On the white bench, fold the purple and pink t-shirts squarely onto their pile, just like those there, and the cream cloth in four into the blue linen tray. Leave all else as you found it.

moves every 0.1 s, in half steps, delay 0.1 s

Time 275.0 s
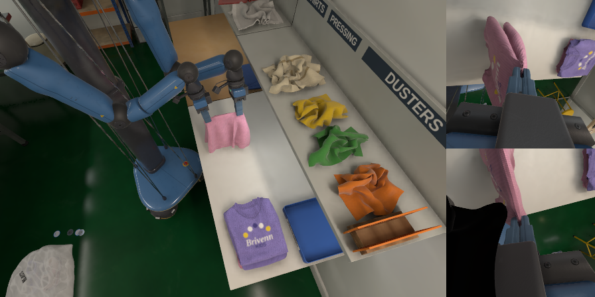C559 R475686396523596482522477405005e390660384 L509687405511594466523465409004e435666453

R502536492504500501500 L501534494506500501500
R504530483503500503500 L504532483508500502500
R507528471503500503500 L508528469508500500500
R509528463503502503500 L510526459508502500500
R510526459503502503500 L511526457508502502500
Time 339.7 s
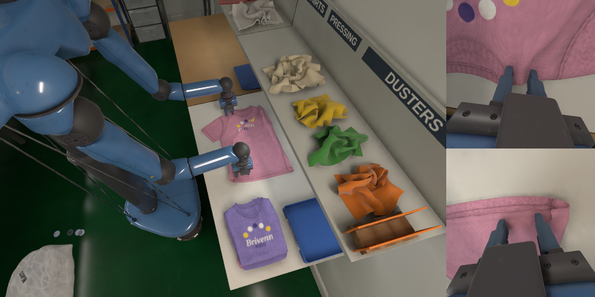C559 R513749361507600502402507481047e434683335 L499750459508600501403508478027e418680439

hold
L500502500
hold
L500504500500500500494
hold
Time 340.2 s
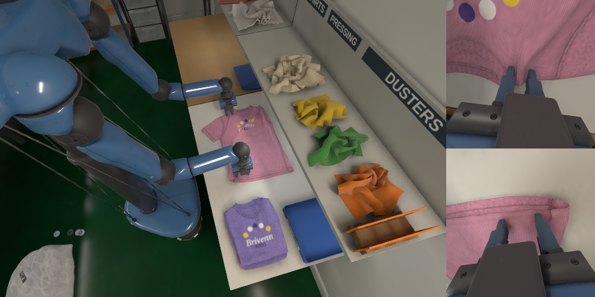C559 R513749361507600502402507481047e434683335 L499750459508600502403508478022e417680439

hold
hold
L500502500500500500495
hold
hold
L500504500
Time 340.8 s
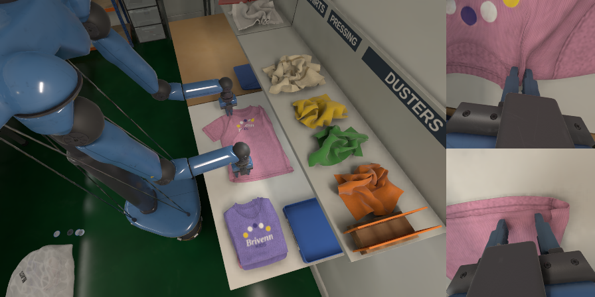C559 R513749361507600502402507481047e434683335 L499751459508600501403508478011e417680439

L500504500500500500494
L500502500500500500494
hold
L502504500
hold
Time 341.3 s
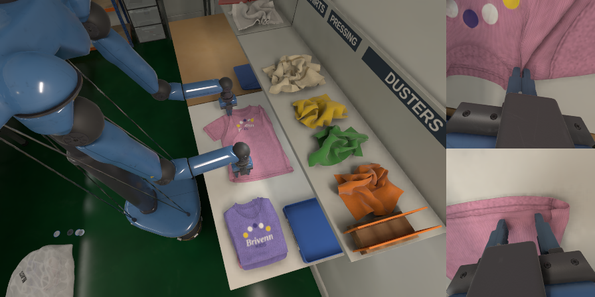C559 R513749361507600502402507481047e434683335 L499751459508600501403508478004e418680439

hold
hold
L500502502
hold
L500504500
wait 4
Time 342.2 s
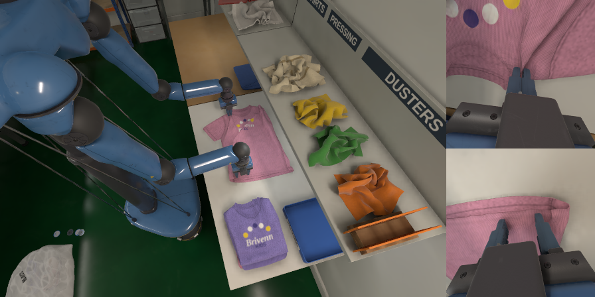C559 R513749361507600502402507481047e434683335 L499751459508600501403508478004e418680439

hold
hold
hold
L500502500
hold
L500504500
hold
hold
hold
hold
hold
hold
hold
hold
hold
hold
hold
hold
hold
hold
hold
hold
L500502500
hold
L500504500
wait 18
R500502500
hold
hold
R500502500
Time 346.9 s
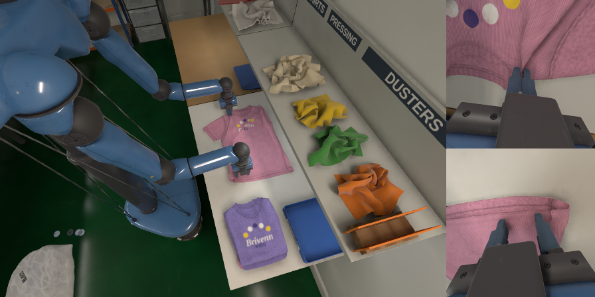C559 R513750360507600502402507481047e434683335 L499751459508600501403508478004e418680439

hold
R502502499
R505500495
R508500494
R508502492
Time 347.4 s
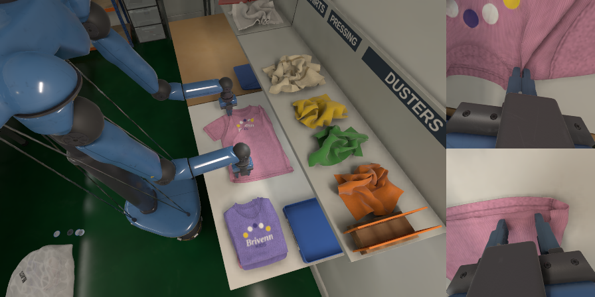C559 R514750360507600502402507481047e434683335 L499751459508600501403508478004e418680439

R509502490
R509502488
R509502488
R509502490
R509502490
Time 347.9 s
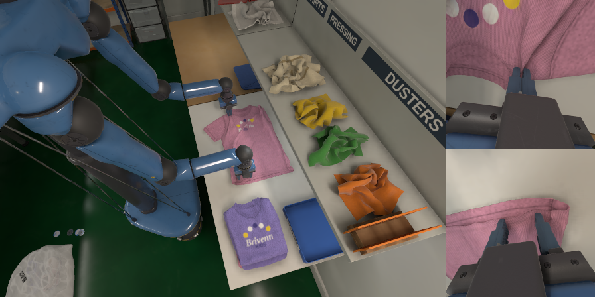C559 R516750357506600502402507481047e436682334 L499751459508600501403508478004e418680439

R507502489500500500497
R506504491500500500496
R506502493500500500509
R505502495
hold
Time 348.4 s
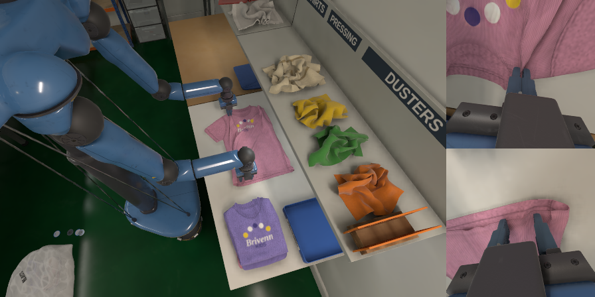C559 R517750355506600502402506481043e437682334 L499751459508600501403508478004e418680439

hold
hold
hold
hold
R498504500
hold
R500506500500500500493
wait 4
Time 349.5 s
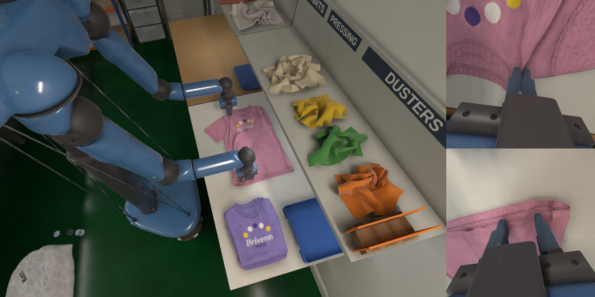C559 R518750354506600502402506481042e437682334 L499751459508600501403508478004e418680439

hold
R500506500500500498495
hold
hold
hold
R500506500500500500494
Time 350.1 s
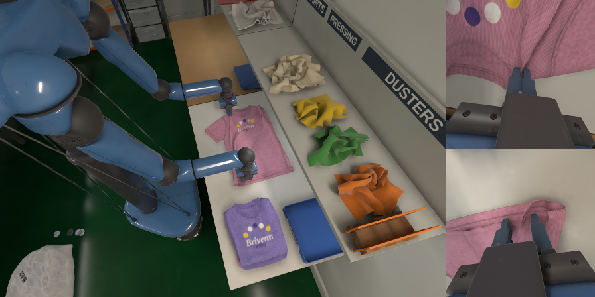C559 R518750354506600502402507481034e437682334 L499751459508600501403508478004e418680439

hold
hold
hold
R500504500500500500494
hold
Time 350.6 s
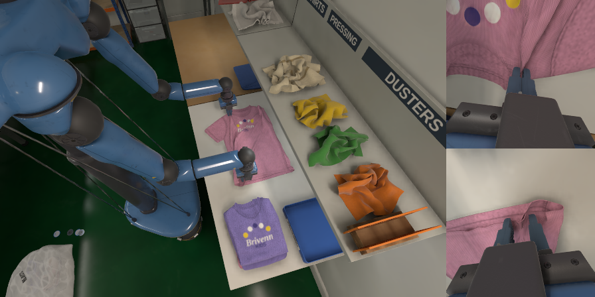C559 R518750354506600502402506481028e437682334 L499751459508600501403508478004e418680439

R500506500
hold
R500506500500500498494
hold
hold
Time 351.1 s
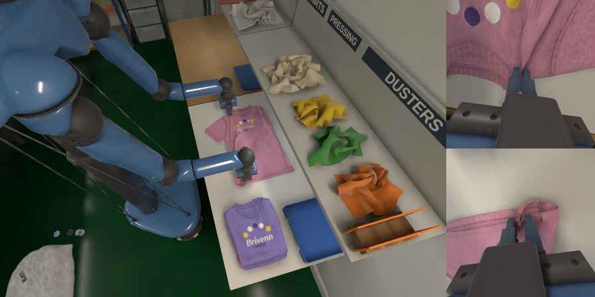C559 R518750354507600502402507481017e437682334 L499751459508600501403508478004e418680439

hold
R500506500500500500494
hold
hold
hold
R500506500498500500494
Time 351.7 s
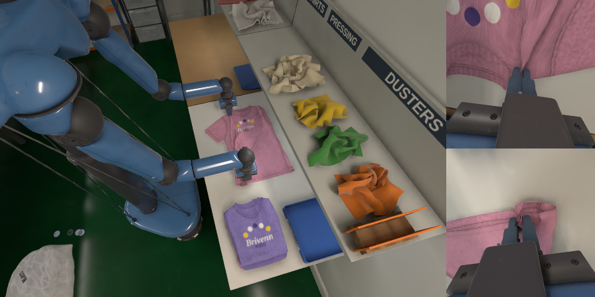C559 R518750354507600502402507482011e437682334 L499751459508600501403508478004e418680439

R500506500498500500494
hold
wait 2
R500506500500498500490
hold
hold
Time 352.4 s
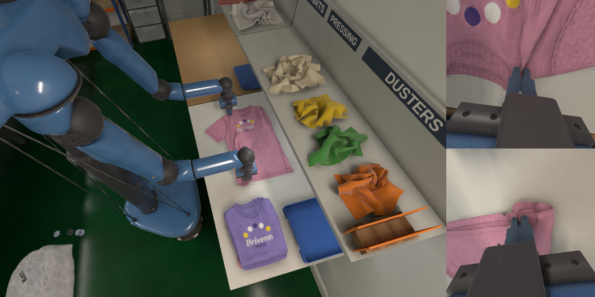C559 R518750354507600502402507481004e437682334 L499751459508600501403508478004e418680439

hold
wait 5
R500492500500500500500 L500490502502500499500
R504476501501498496500 L501474502503498497500
R508458502502498492500 L504456501502496492500
R508444502502498490500 L504444501502496490500
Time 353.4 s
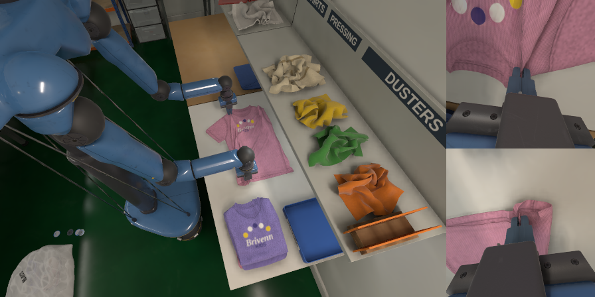C559 R518748354508600502402509480004e436682333 L499748459509600502403510477004e416681439

R508438502500496490500 L503438503502496490500
R512440503500496490500 L506438501502496490500
R516442504503496488500 L510440502503496488500
R517442504503496486500 L514440503503498486500
R517444504503498486500 L514440503503498488500
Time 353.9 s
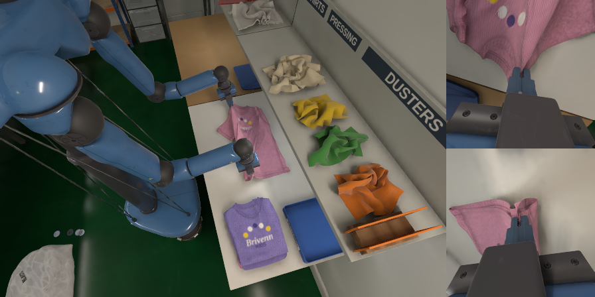C559 R522730355520598505405520477004e433683333 L501730459521598505406522474004e412682438

R517444504501498486500 L514440503501498488500
R517444504501496486500 L514438503501498486500
R516444504503496486500 L512438503504498484500
R516444502504498484500 L512438503504498484500
R516446502502500484500 L510440502504498484500
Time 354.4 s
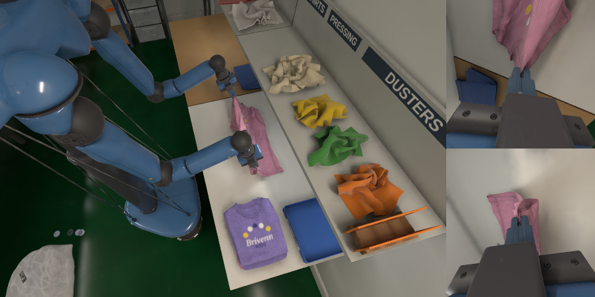C559 R526714356532594508409533475004e433683333 L505712460534594508410535473004e412682438

R514452503501500486500 L510444502504498484500
R512458503503498488500 L508450500501498486500
R510466502502498490500 L506460501500500490500
R506476501501500494500 L504472501502500492500
R502488500501500496500 L502486500
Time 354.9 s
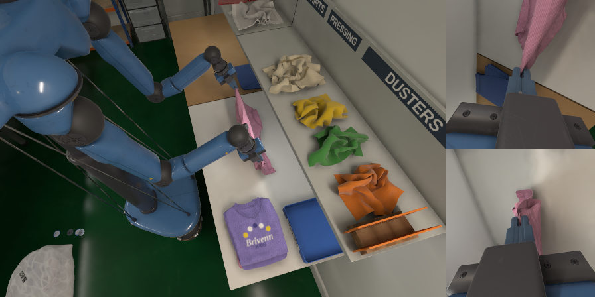C559 R530703357543590510414544475004e434683333 L507699461545589510416546472004e411682438

hold
hold
hold
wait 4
R492508498 L492510498
R484516496 L484522496
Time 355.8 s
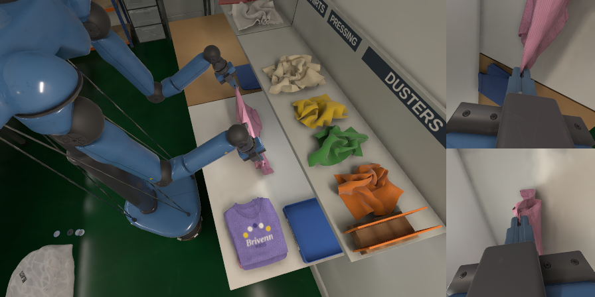C559 R530702357544589510414545475004e434683333 L508698461546588511416547472004e411682438

R475524494 L477530494
R467532492 L469536492
R463534491500500498500 L463536491500500498500
R461532490501500496500 L461532490
R457530489501500494500 L459528490501500496500
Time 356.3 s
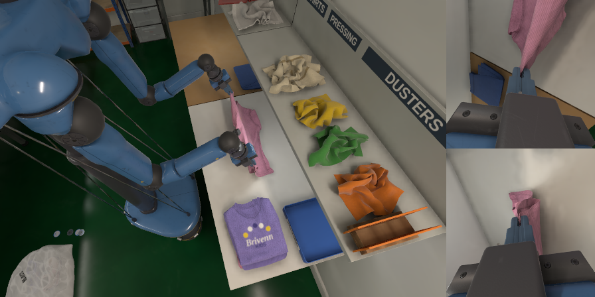C559 R522711355544589510414545475004e424685330 L499707459546588511416547472004e401685435

R457530489501500494500 L459528490501500496500
R457532489501500494500 L459526492501500496500
R457532489501500494500 L461528492501500496500
R459534490501500494500 L461532490501500496500
R461536490501500494500 L461534490501500494500
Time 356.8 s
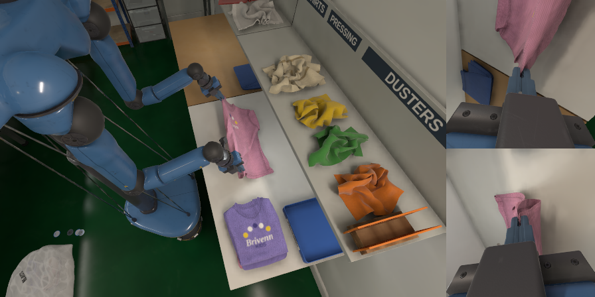C559 R510719352549586511417550476004e407686326 L488716456549586512418551473004e386686432

R463538491501502496500 L463536491503502495500
R463538491501502496500 L463538491503502495500
R463538491501500494500 L463540491
R463538491503500495500 L463540491501500496500
R463536491503502497500 L463538491501502494500
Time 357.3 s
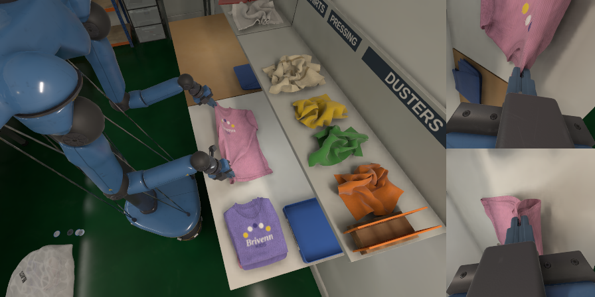C559 R499730350553584512419554477004e393685322 L478726454553584513420555475004e371685428

R463534491501502496500 L463538491503502497500
R463534491501502496500 L463538493503502497500
R463532491 L461540492
R463530491501500496500 L461540490502502499500
R465532491 L465540491502502499500
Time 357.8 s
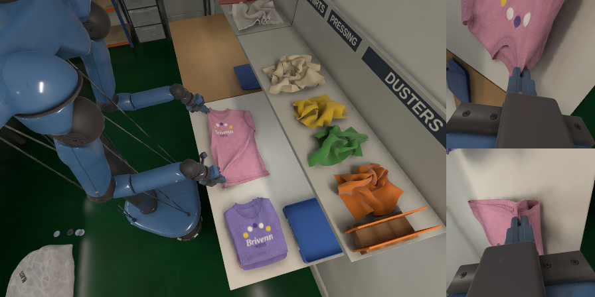C559 R489740348555582512420557479004e382681318 L467737452556582513422558477004e358682425

R469530492502502499500 L471538493502502499500
R473526493502502499500 L477536494
R481522495 L484530496
R486516497 L492520498500500498500
R494508499 L496512499
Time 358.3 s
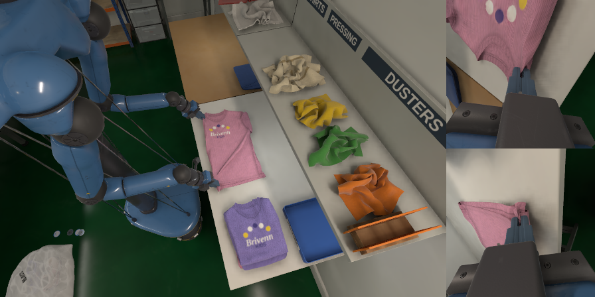C559 R482747346557581513421558481004e375679316 L461747450557581514422559479004e352680423

hold
hold
hold
R500500500500500500514 L500498500500500500514
hold
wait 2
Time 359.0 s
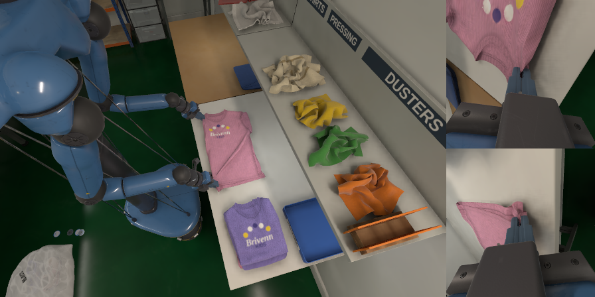C559 R481748346557581513421558481004e374679316 L461748450558581514422559479011e352680423

hold
hold
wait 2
R484482496 L484484496
R471464493500500502503 L471466493500500502503
R477450494499500506500 L475450494499500506500
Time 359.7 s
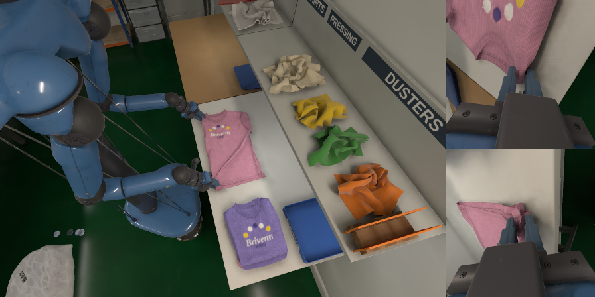C559 R480746346557581513421558481018e373678315 L459746450558581514422559479018e350679423

R496440501497500512509 L492440498497500512508
R529440509495500519500 L523438506495500519500
R560446517494500525514 L553444511493500527505
R575460521493500527500 L570462515493500529500
R579478524493500527504 L574480516493500527505
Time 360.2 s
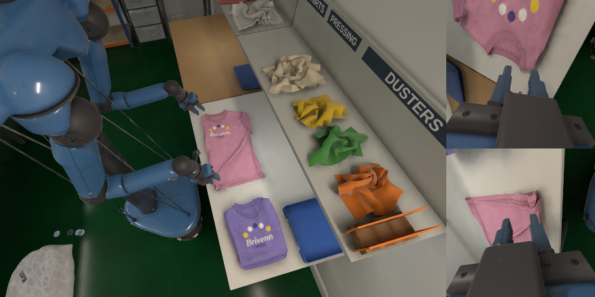C559 R483731347545589510414546479032e380681318 L461731450546588511415547477031e357682425

R577492523494500523500 L572490516494502523500
R573498522495500519505 L568496517495502519505
R573502522496502517500 L570500517496502517500
R577504523496502517504 L574504516496502516503
R575508523496500516500 L574508516498502516500
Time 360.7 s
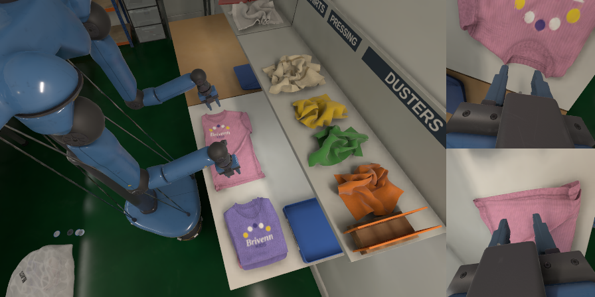C559 R502729352527596506407527478041e414686328 L479729454527596507407528476041e390686433

R569512521497500514500 L568512517499502514500
R554512515498502510500 L554512514498502510500
R536508511498502508500 L537508509498502508500
R517502504 L517502504
R504498501 L504498501500500500503
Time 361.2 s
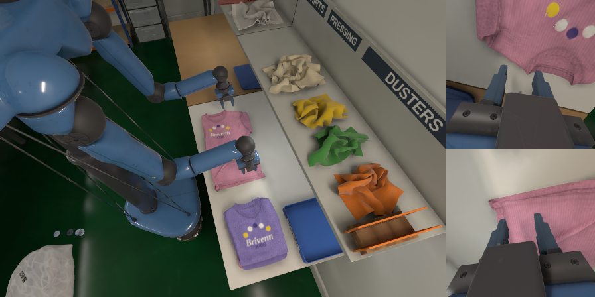C559 R520732357514599503403514478045e437682334 L497732458514599504404515478044e412682438

hold
hold
hold
hold
hold
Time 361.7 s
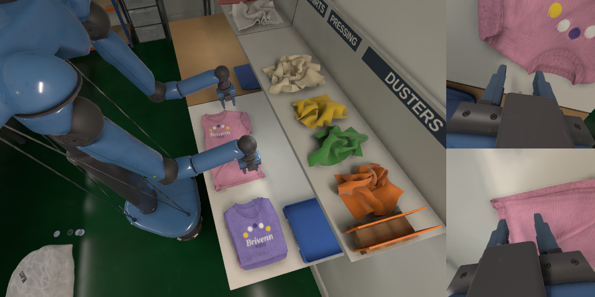C559 R522732358513599503403513478045e438682334 L498732458514599504403514478047e413682438

hold
hold
R494522499501500502500 L501522502500500502500
R492546498501502504500 L505546503499502504500
R494556499499504506500 L505554503499504506500
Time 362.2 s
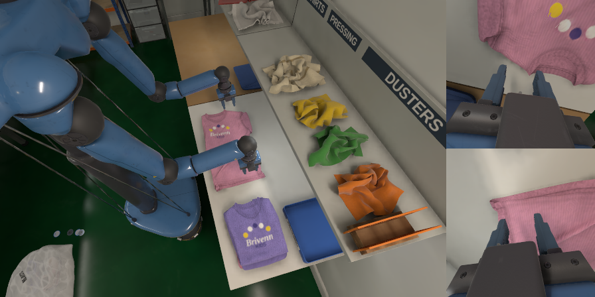C559 R521734358512599503403512478045e437682334 L499734458513599504403513478047e414682438

R498554500499502506500 L504554501499504506500
R498554500499502506500 L502552500499502506500
R498548500499504506500 L500548500499502506500
R500528500 L500528500
R500508500
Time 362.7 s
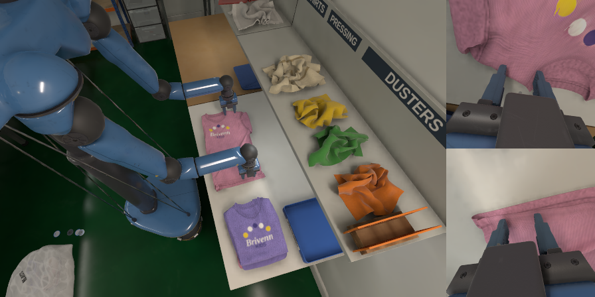C559 R520749357506600501402506481045e440681335 L500749459507600502402507481047e418680439

L498500500500500498497
L498500500500500500509
hold
hold
hold
